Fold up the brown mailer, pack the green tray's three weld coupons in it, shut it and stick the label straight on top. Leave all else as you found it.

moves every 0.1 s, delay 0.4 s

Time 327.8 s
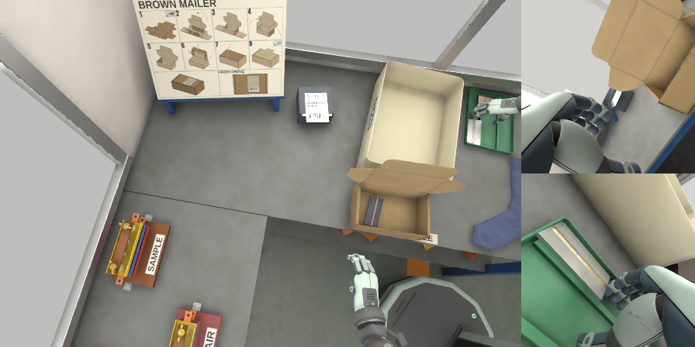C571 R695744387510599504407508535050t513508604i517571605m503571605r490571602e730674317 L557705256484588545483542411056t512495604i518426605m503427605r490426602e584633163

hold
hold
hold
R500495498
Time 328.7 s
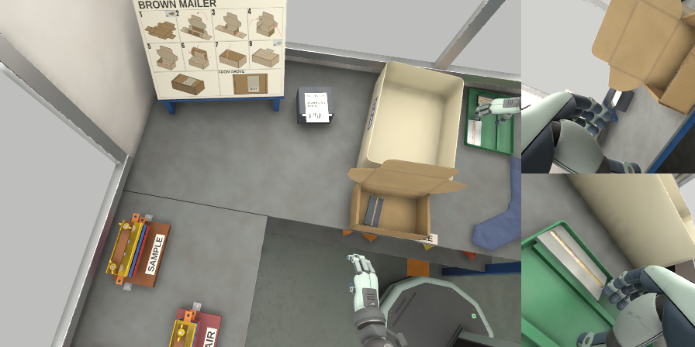C571 R695741387510599503407508536051t513508604i519571605m503571605r490571602e732673317 L557705256484588545483542411056t512495604i518426605m503427605r490426602e584633163

R494497493501518501500t500496500i500505500m500504500r500505500
R493497493501519501500t500499500i500501500m500501500r500502500
R494498494501518501500t500495500i500504500m500504500r500504500
R495498493501518501500t500498500i500501500m500502500r500501500
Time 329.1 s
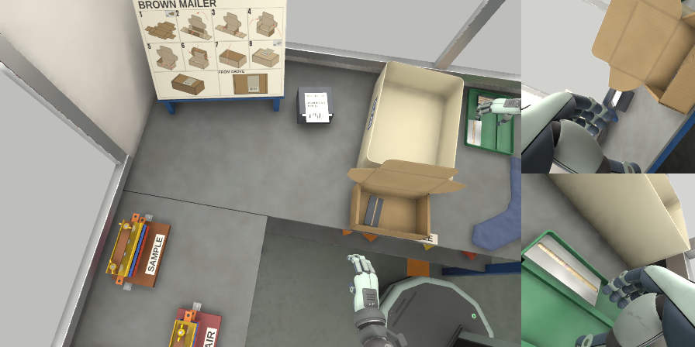C571 R693740384510599502418507557058t512504604i518575605m503575605r490575602e742673314 L557705256484588545483542411056t512495604i518426605m503427605r490426602e584633163

R495499493501518500500t500495500i500504500m500505500r500504500
R494500493501519499500t500498500i500502500m500502500r500502500
R493501493501518499500t500496500i500505500m500504500r500505500e491504503
R494501493501518499500t500499500i500502500m500502500r500502500e489507503
